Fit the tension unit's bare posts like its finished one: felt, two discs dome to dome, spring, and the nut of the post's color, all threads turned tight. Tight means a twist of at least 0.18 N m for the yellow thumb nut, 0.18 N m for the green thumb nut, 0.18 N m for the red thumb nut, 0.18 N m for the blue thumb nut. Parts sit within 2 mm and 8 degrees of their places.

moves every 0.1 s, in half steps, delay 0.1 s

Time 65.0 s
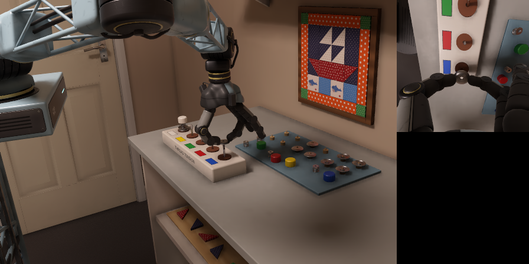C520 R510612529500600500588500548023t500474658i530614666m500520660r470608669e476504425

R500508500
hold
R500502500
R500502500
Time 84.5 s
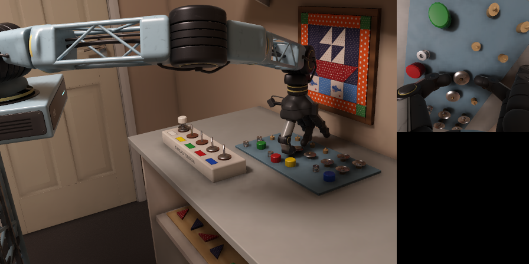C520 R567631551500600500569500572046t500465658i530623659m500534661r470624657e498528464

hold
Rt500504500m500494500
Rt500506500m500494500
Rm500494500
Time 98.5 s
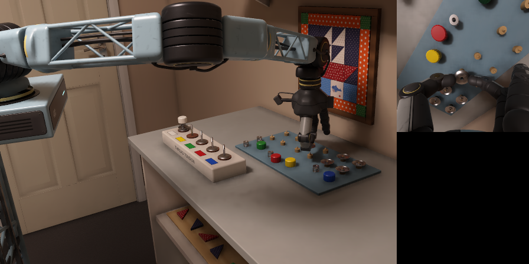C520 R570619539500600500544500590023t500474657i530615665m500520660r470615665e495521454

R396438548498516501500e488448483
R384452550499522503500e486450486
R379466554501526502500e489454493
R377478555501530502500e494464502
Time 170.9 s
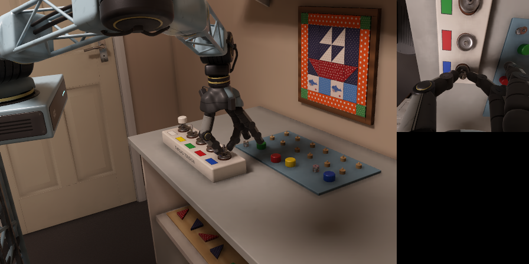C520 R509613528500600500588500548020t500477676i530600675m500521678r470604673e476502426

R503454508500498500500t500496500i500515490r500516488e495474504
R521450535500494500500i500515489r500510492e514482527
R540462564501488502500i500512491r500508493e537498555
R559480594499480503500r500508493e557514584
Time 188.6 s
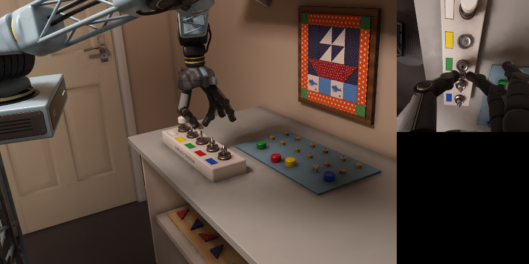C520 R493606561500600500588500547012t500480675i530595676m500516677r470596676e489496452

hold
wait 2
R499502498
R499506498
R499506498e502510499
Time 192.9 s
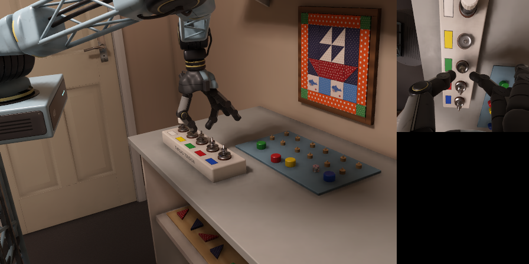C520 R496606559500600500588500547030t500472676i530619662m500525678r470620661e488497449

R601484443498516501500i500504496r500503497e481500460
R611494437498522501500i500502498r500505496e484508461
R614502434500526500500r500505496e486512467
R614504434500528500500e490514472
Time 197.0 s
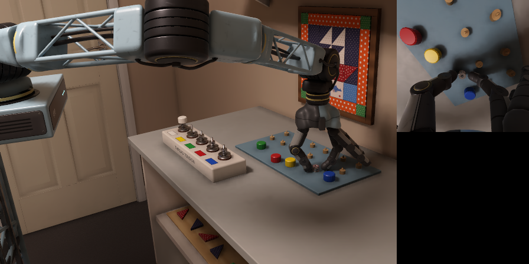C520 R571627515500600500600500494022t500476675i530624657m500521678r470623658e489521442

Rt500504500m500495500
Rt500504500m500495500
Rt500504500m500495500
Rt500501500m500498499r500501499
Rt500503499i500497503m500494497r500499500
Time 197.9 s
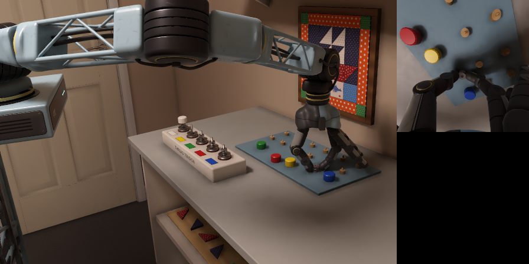C520 R571627515500600500600500494013t500480675i530618662m500516677r470613667e489521442

R484444510i500492506r500497502e491462493
R461426527500496500500i500492505e488452490
R438422546500492500500i500492505e486446490
R418430561500488500500t500507498i500492505e485444493
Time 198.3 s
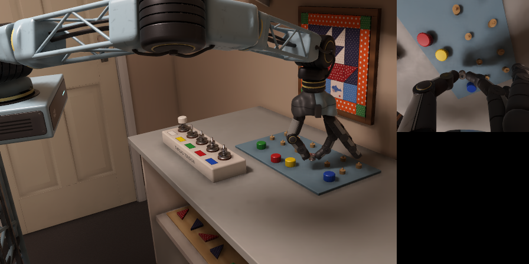C520 R566614518500600500600500496012t500480675i530609669m500515677r470607671e487511440

R403446569500484500500i500492505r500502499e489452500
R395462574501480502500e493462505
R392476577501478502500e498470511
R392486579501478502500e503474520
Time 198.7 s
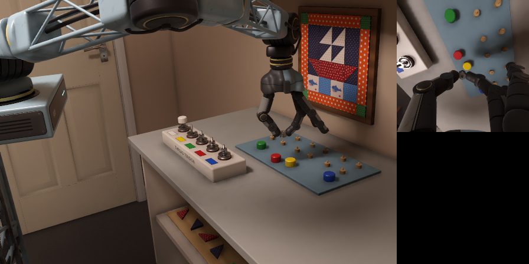C520 R546604533501600500600499508012t500480675i530601674m500516677r470607671e485501440

R390490580499476503500e507480525
R390492578499474503500e511486530
R390496580501474502500e515490535
R392498579501476504500e517492543
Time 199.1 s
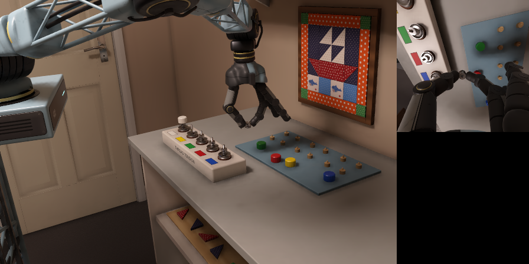C520 R523602549501600499597499526012t500480675i530600674m500516677r470608670e487497447

R390498580501478504500e519494548
R392500577501480502500e520494556
R400498572501482502500e520496556
R414500563501486502500e518498557
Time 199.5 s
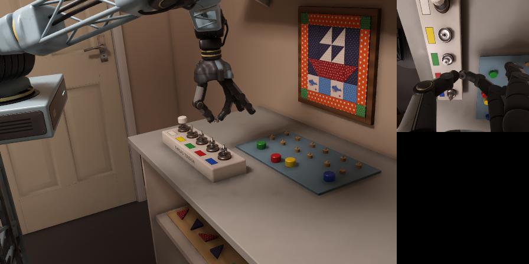C520 R500602566501600500591499541012t500480675i530600675m500516677r470608670e491495458

R433506550501490502500e516502550
R450510537501492502500e513506538
R466514523e510510528
R479516514e507510514
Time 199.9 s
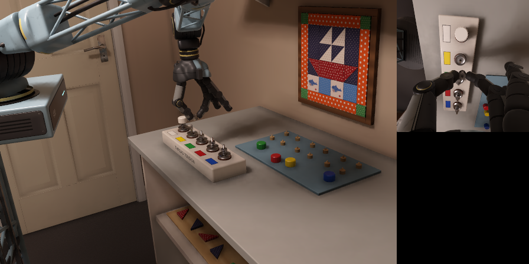C520 R487603576500600500588500547012t500480675i530600675m500516677r470608670e494496467

R489514506e505510507
R496510501e503508503
hold
hold
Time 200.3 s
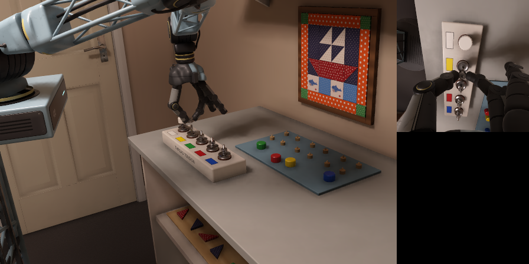C520 R485606577500600500588500547012t500480675i530600675m500516677r470608670e494497469

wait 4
R500502500
R503508501
R503510501
hold
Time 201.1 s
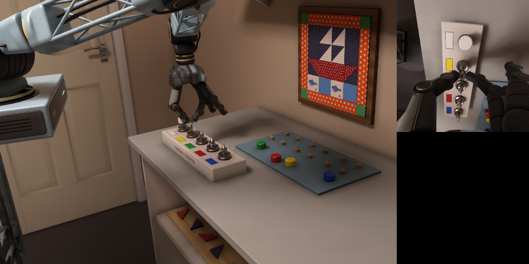C520 R485607577500600500588500547012t500480675i530600675m500516677r470608670e495498469

R500504500
hold
R500504500
hold
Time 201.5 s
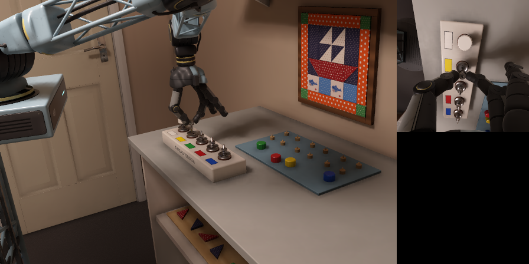C520 R485608577500600500588500547012t500480675i530600675m500516677r470608670e495498469

R497502499
R498502501
R500504500
hold
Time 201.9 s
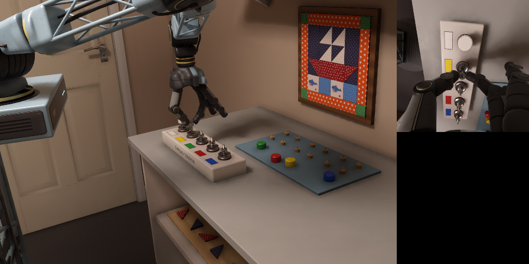C520 R485608577500600500588500547012t500480675i530600675m500516677r470608670e495499469

R500504500
R500508500
R500510500
R499510498e502510499
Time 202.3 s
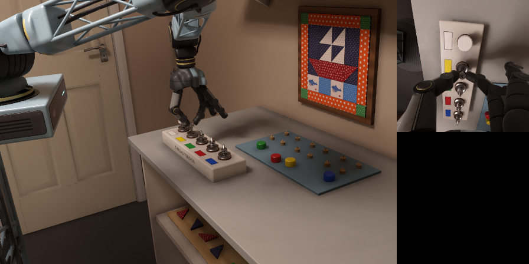C520 R485610577500600500588500547012t500480675i530600675m500516677r470608670e495499470

R499510498e503512501
R500510500e503510501
R501510502
R500510500
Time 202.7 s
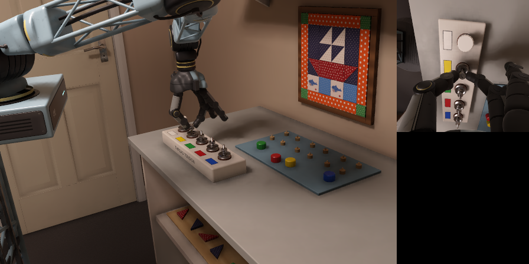C520 R485612577500600500588500547012t500480675i530600675m500516677r470608670e496501470

R500510500
R500510500
R500508500
hold
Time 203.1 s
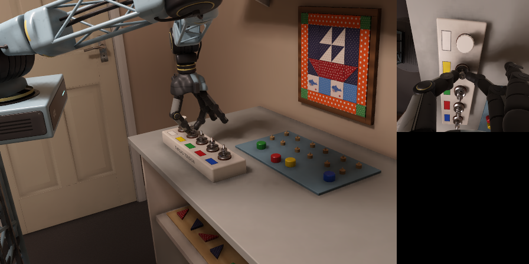C520 R485614577500600500588500547012t500480675i530600675m500516677r470608670e496502470

hold
hold
Rt500504499m500495499
R500498500t500501500m500499500
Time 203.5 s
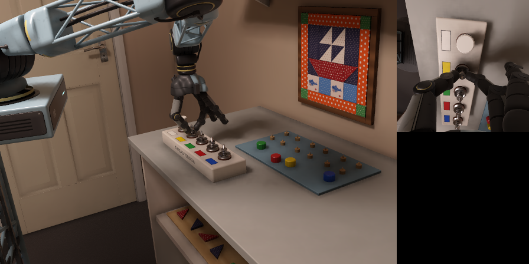C520 R485614577500600500588500547013t500480675i530600675m500516678r470608670e496502470

Rt500499500m500501500
Rt500499500
Rt500499499m500501499
R500498500t500499500
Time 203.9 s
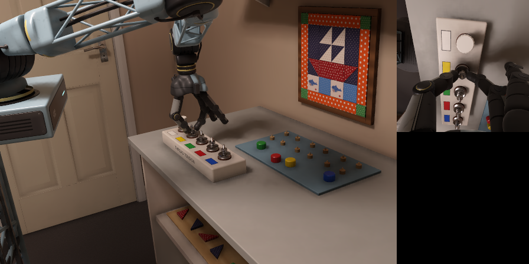C520 R485614577500600500588500547016t500478676i530600675m500517678r470608670e496502470

R499496498t500495500i500502499m500505500r500501499
R499488498t500490500i500513492m500510500r500508494
R499470498t500488500i500515491m500513500r500512491e495486491
R505454496500498500500i500514491e491478486
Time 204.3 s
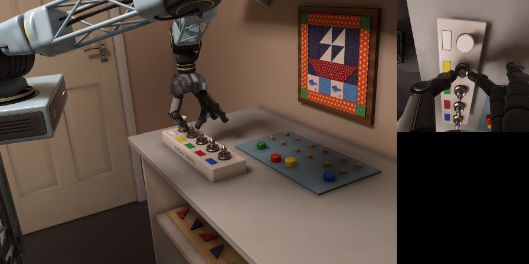C520 R485611577500600500588500547031t500471675i530609669m500525678r470614666e495500469

R528454477500494500500t500495500i500511491r500510492e484476467
R554462455500490500500i500508493e479482448
R578476434500484500500i500505496r500504496e477496430
R595490421500480500500e476508421
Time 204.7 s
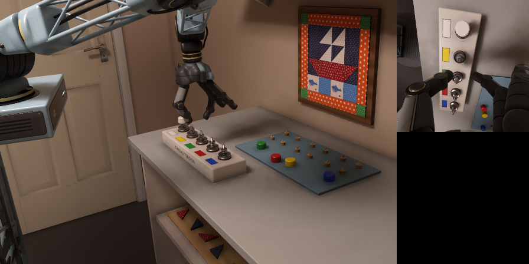C520 R495603568500600500584500554042t500466675i530617664m500531678r470623659e491497459

R602498417500476500500r500502498e476514426
R601500415500472500500i500505496e476516432
R601500415499470498500i500504496r500503497e477516440
R601500415499468498500r500505496e479518448
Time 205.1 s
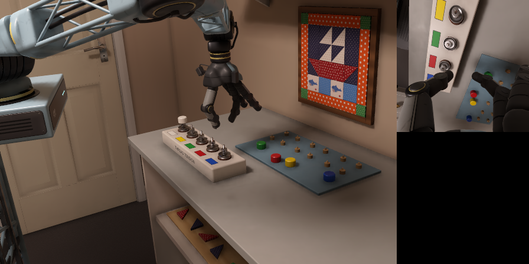C520 R517603551499600501572500569042t500466675i530622660m500531678r470621660e486501444

R602502417499466498500i500504496e481520454
R602504417499466498500i500503497e487524462
R601506415497468499500e489524470
R601506415497468499500e491524476
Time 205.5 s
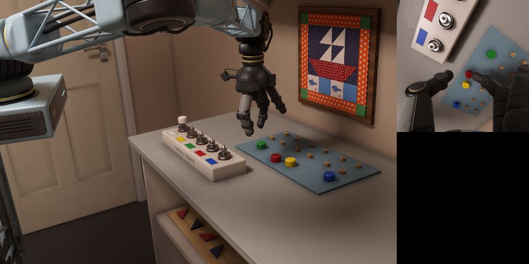C520 R538603532499600500553500585042t500466675i530620661m500531678r470623658e483506435

R600510417499468498500i500503497e496528482
R600514417499470498500e500532487
R598522418499472498500e501534491
R593530422499476496500i500503497e506534500
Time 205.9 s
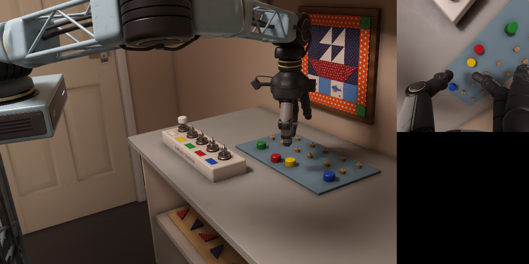C520 R559606515499600501533500594042t500466675i530619662m500531678r470624658e483513432

R580534433499482496500e508534504
R566536447499486498500i500503497e509534507
R548534462499490498500i500503497e510528509
R534530475i500503497e507520508
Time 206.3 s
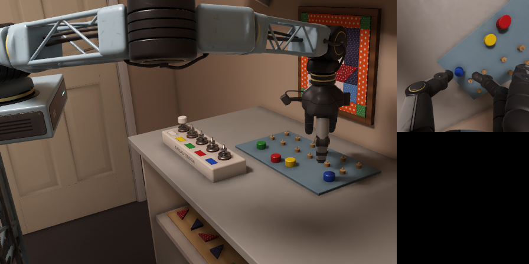C520 R574614502499600501522499598042t500466675i530617664m500531678r470624658e485520433

R519524487497498497500e507516508
R509518495i500505496
R504512499
R502506499
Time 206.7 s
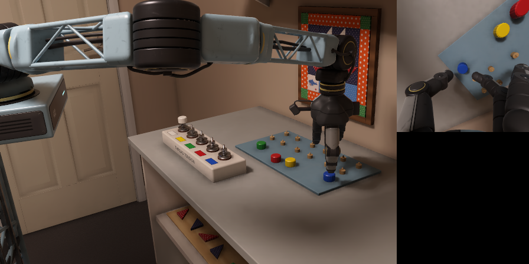C520 R577618500500600500521500598042t500466675i530618663m500531678r470624658e485523435

R500504500i500505496
Ri500505496
hold
hold
Ri500502498
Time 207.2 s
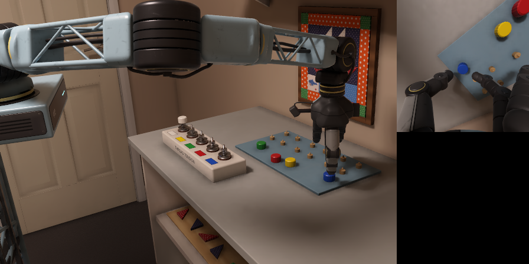C520 R577618500500600500521500598042t500466675i530623659m500531678r470624658e485523435

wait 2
R498514501
R496530501
R499534503
R500528500
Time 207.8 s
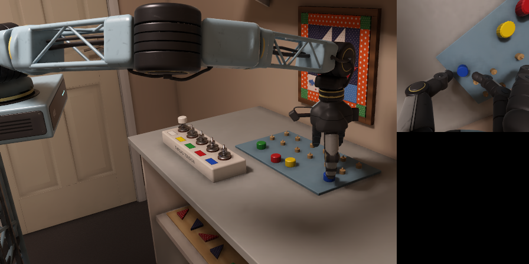C520 R576623501500600500521500598042t500466675i530623659m500531678r470624658e486525435

R500520500e499520498
R498514501e499514498
R498508501
R500504500
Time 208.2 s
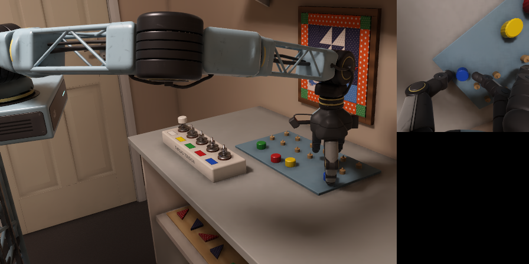C520 R576627501500600499521500598042t500466675i530623659m500531678r470624658e486528435

hold
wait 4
Rt500503500i500502498m500498500r500501499
Rt500504500m500496500
hold
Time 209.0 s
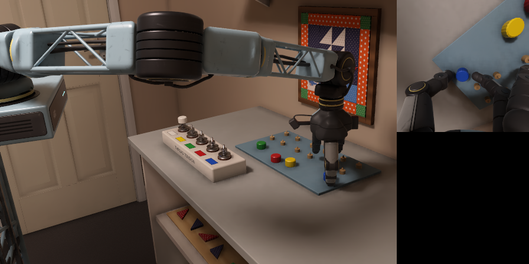C520 R576627501500600500521500598039t500468675i530622659m500530678r470623659e486528435

Rt500504500m500496500
Rt500504500m500496500
Rt500504501m500496501
Rt500504501m500496501
Rt500504500m500496500
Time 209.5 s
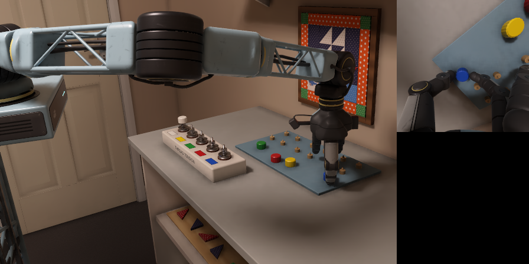C520 R576627501500600500521500598029t500472676i530622659m500525678r470623659e486528435

Rt500505500m500494500
Rt500503499i500502498m500495498
Rt500506498i500499500m500490497r500499501
Rt500509496i500495504m500485494r500494505
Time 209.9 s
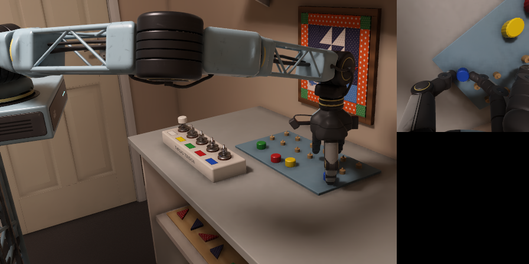C520 R576627501500600500521500598025t500474676i530622660m500523679r470623659e486528435

R498490501t500510496i500493506r500491507
R498470501t500510497i500494505m500484495r500491507
R483448506502488499500i500495503r500492506e490474484
R459434517500468500500i500495503r500492505e483462476
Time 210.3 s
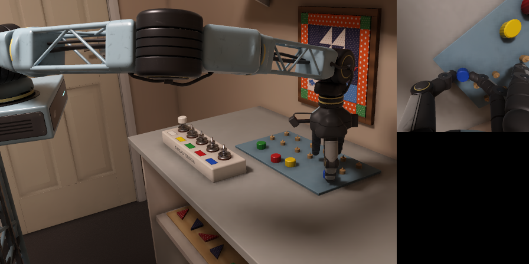C520 R576623501500600500520500598024t500475675i530613667m500522678r470614666e485524434

R435432525500444500500i500497502r500492505e476456468
R419436535500420500500e473458467
R415448535501406502500m500484494r500493504e477472470
R420462533499404503500e481480477
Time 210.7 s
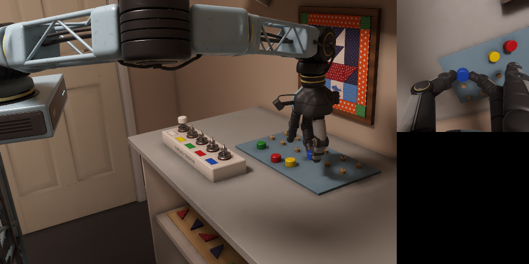C520 R562609507501600500475500597024t500475676i530605672m500522678r470606671e480516427

R426474531499404503500e485488482
R430480529501402502500r500496502e485492482
R432484529501402502500e488496485
R432488529501404502500e488496485
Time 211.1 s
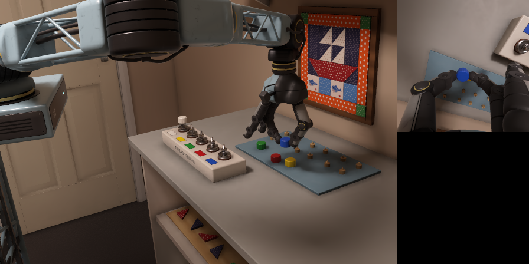C520 R546604513501600500418501557024t500475676i530605672m500522678r470600674e476514423

R432492529499404503500r500497501e492502488
R432494529498404501500e492502488
R430496531500404500500e495508493
R426498531501404502500r500497501e495506493
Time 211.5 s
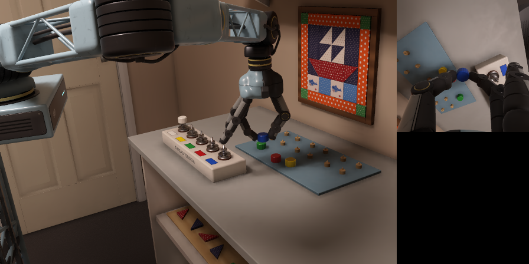C520 R532602519501600500401501489024t500475676i530606672m500522678r470597676e474514420

R424500531501408502500e495504493
R424502531501418502500e500506500
R432506529499434503500e502506499
R446510521501454502500e503508503
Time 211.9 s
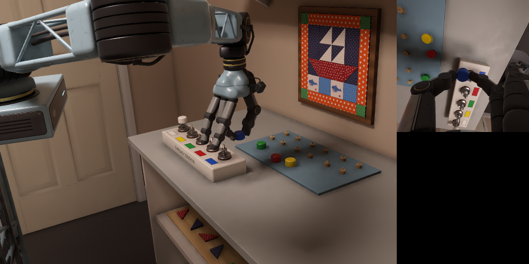C520 R516602526500600500427500432024t500475676i530606672m500522678r470594676e474515420

R465514515501474502500e502508499
R479514507500486500500e503510501
R491514505
R497510503
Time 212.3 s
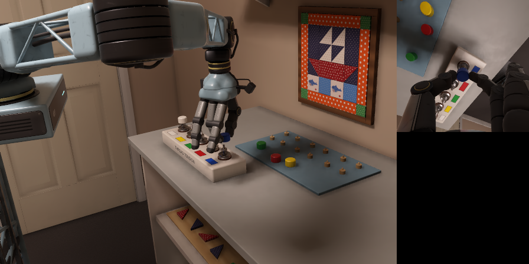C520 R509605528501600500441500419024t500475676i530606672m500522678r470594676e475516420

R500504500501500502500
hold
R500500500
hold
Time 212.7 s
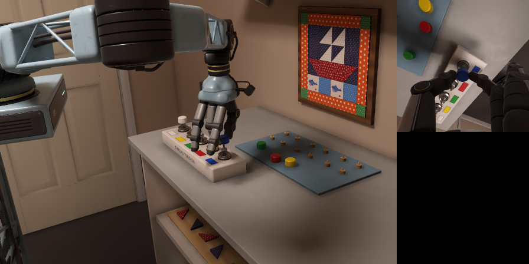C520 R509606529500600500441500419024t500475676i530606672m500522678r470594676e475517420

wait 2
R498500501
R496504499
R496506499
R498506501
R500504500
